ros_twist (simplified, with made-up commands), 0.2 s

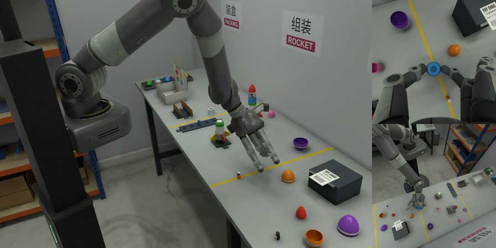R 569 -265 89, 37 -35 -86, -67 -75 2, 34, tips 0 -30 175, 30 112 168, 0 27 178, -30 111 168. Camera -237 -929 742, 51 73 -46, 78 -61 -10

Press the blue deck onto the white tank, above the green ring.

twist: {linear: {x: 0.013, y: 0.194, z: 0.117}, angular: {x: 0.01, y: 0.01, z: 0.53}}
gripper: {position: 0.018}
thumb: {thumb_x: 0.000, thumb_y: 0.000, thumb_z: 0.000}
index: {index_x: 0.000, index_y: 0.000, index_z: 0.000}
middle: {middle_x: 0.000, middle_y: 0.000, middle_z: 0.000}
ring: {ring_x: 0.000, ring_y: 0.000, ring_z: 0.000}
